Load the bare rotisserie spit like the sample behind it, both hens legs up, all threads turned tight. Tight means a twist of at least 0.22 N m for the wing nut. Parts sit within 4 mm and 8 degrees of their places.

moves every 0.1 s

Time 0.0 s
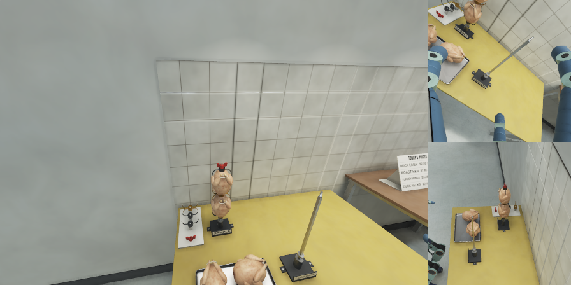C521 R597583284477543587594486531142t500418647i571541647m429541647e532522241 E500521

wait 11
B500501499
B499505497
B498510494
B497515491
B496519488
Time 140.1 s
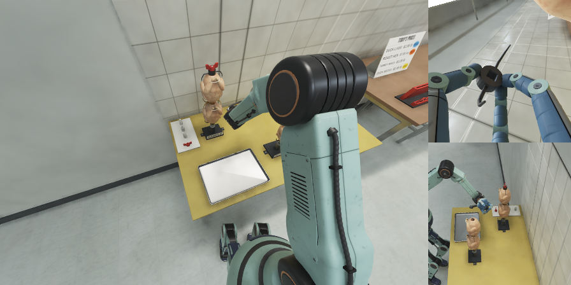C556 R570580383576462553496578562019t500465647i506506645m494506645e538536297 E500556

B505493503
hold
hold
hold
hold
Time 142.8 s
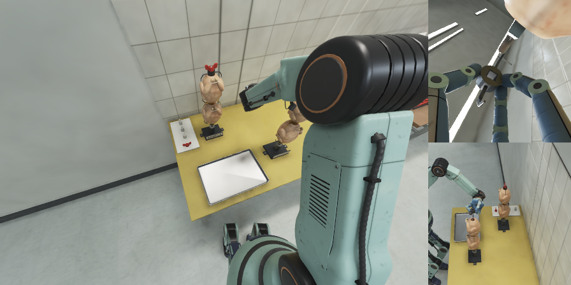C556 R593566368592469521477499597019t500465647i506506645m494506644e547528291 E500556

R501516496500498501500
R501515496
R501509497
R500503499
hold
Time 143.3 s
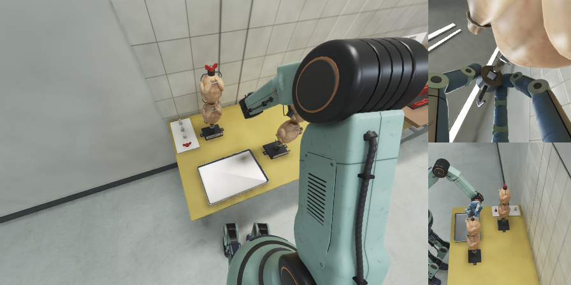C556 R594572367592469523475499597019t500465647i506506645m494506644e546529293 E500556

R500500500
R500501500
R501505500499500500500
R501508500498500500500
R501509500498500503500
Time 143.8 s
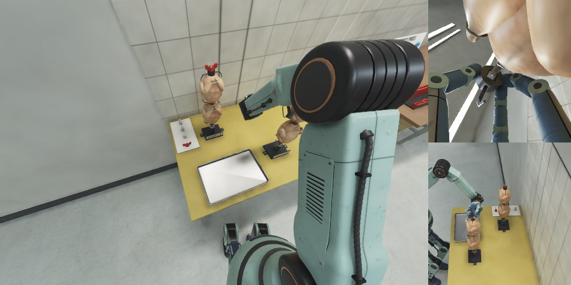C556 R594575367592470524475501597019t500465647i506506645m494506644e546530293 E500556

R500508500498500507500
R500504500497500511500
R500501500496500515500
R500500500496500517500
R500501499496501516500
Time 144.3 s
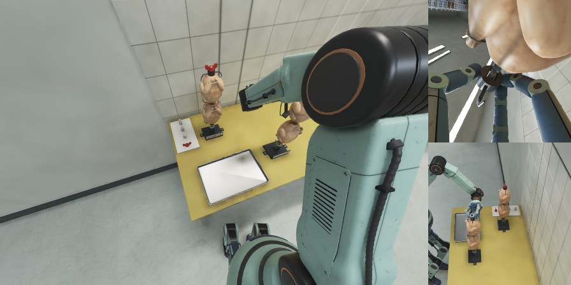C556 R594578367597495525475500597019t500465647i506506645m494506644e546525287 E500556

R500503500497500511500
R500505500498500506500
R500504500
hold
hold
Rt500478499i508504500m492504500
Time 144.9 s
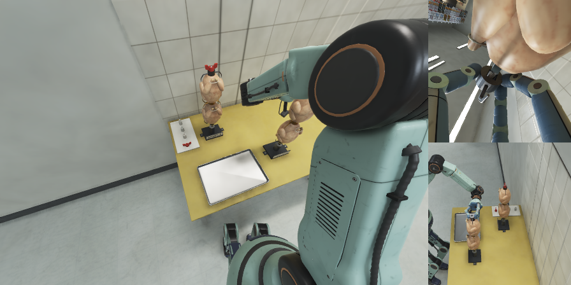C556 R594579367597504525475501597019t500465647i506506645m494506644e547522285 E500556

Rt500477499
Rt500475499i507505499m493505499
Rt500487499i504504501m496504501
Rt500502500i500500502m500500502
Rt500508500i499497502m501498502
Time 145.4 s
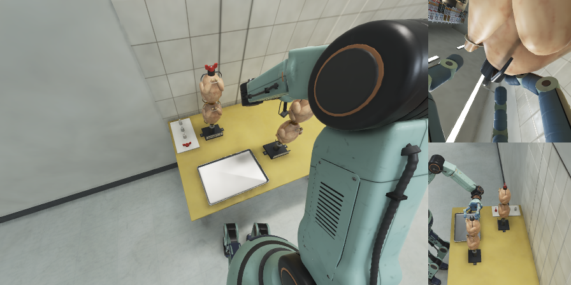C556 R594579367597504525475501597046t500440646i513510645m486510645e547523285 E500556

Rt500509501i498497502m502498501
Ri499498500
hold
Rt500501500m501499501
hold
hold
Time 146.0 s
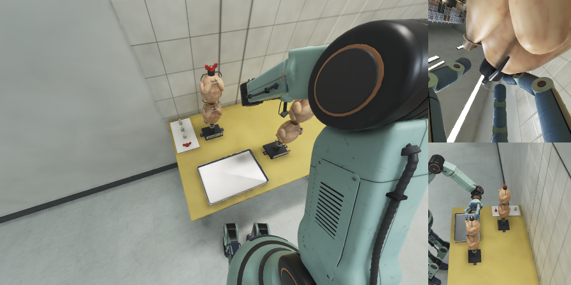C556 R594579367597504525475501597036t500449647i511507646m488507647e547523285 E500556

R494495499
R488490497
R482489495
R477489494i500500501
R471490493
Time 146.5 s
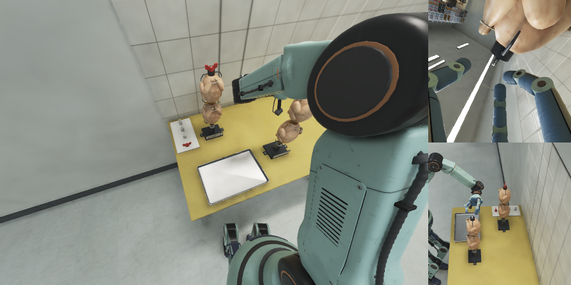C556 R586575365597504525475501597036t500449647i512507646m489507647e544521282 E500556

R469493492m499500500
R472495493
R478496495
R488497497
R496499499
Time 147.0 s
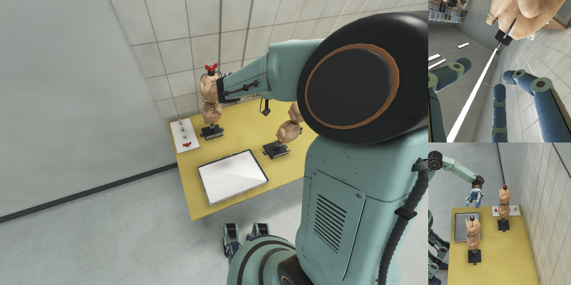C556 R573572361597504525475501597036t500449647i512507647m488507647e540520280 E500556

hold
hold
R500508504500497500500t500507500i527515500m474515500
R501517507499493500500t500495500i537521500m463521500
R503524503497490500500t500482500i543525499m457525500
R505529496495487501500t500469500i539522499m461522499
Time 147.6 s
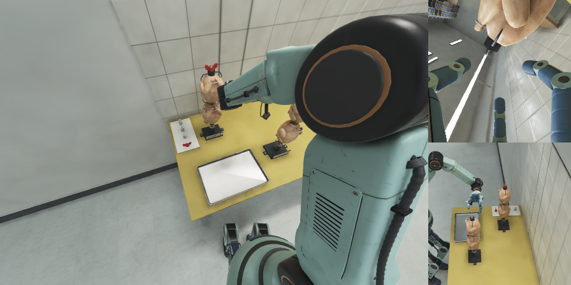C556 R574579363594504533467503594088t500444647i543525648m456525648e540520280 E500556

R507531490495485502500t500476500i527515498m473515498
R508533486495485503500i516509498m485509498
R508534484495485503500t500493499
R508532484495487504500
R507527485495490504500t500498499
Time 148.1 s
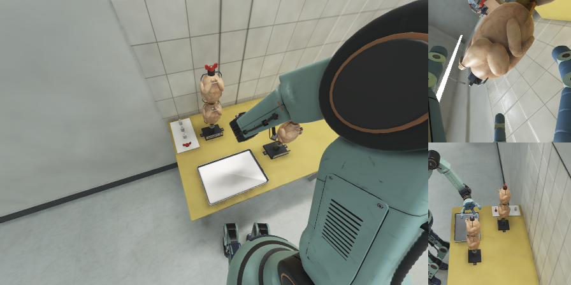C556 R577597357581512557442509581142t500418646i571541646m429541646e544517276 E500556

R505522487496492504500
R503512493t500501500
R501503498
hold
hold
hold
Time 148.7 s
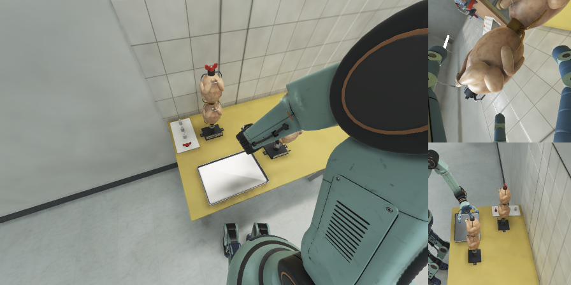C556 R579603353577517562436510576142t500418646i571541646m429541646e545516275 E500556

hold
R509502508500499500500
R519504516
R523505519
R523506519
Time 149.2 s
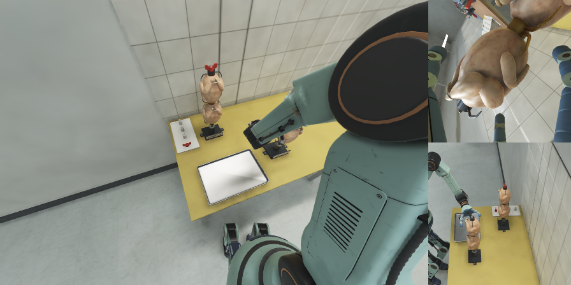C556 R585604359576517563436510576142t500418646i571541646m429541646e548518278 E500556

R523505518
R520505516
R512502509
R504501503
hold
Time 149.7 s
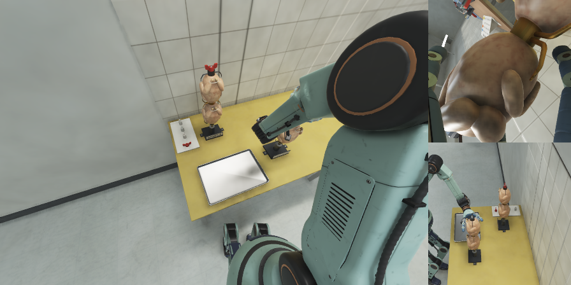C556 R594606366576517563436510576142t500418646i571541646m429541646e551521283 E500556

hold
Rt500506500i495497500m505497500
hold
Rt500505500i495497500m504497500
Rt500504500i496498500m504497500
Ri495497500m504497500
Rt500503500m504498500
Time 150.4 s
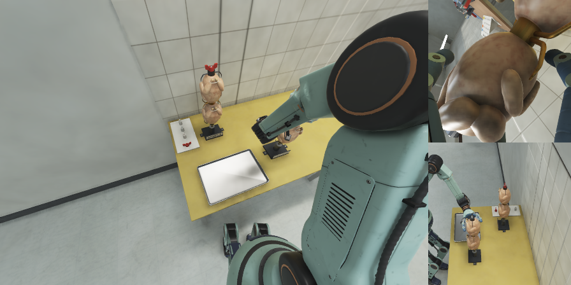C556 R593606366576517563435510576129t500427647i562536647m438536647e551521282 E500556

Rt500503500i496498500m504498500
Rt500503500i496498500m504498500
Rt500503500i496498500m504498500
Rt500503500i496498500m504498500
Rt500503500i496497500m504498500
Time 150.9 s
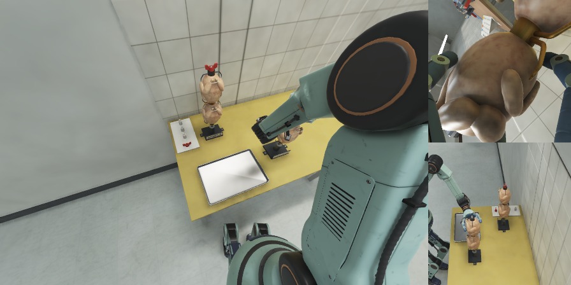C556 R593606366576517563435510576118t500431647i557533647m443533647e551521282 E500556

Rt500503500i496497500m504498500
Rt500503500i496497500m504497500
Rt500504500i495498500m504497500
Rt500504500i495498500m504497500
Rt500499500i499499500m501500500
Rt500503501i494496501m506497501
Rt500508501i489493501m511493501
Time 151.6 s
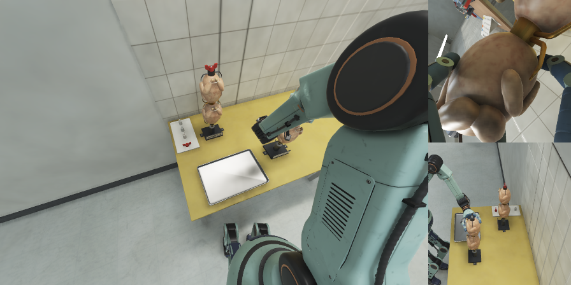C556 R593606366576517563436510576107t500435647i552530647m449530647e551521282 E500556

Rt500512501i485492500m514492500
Ri486492500m512492500
hold
Rm510491500
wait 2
R500499498
R501499497
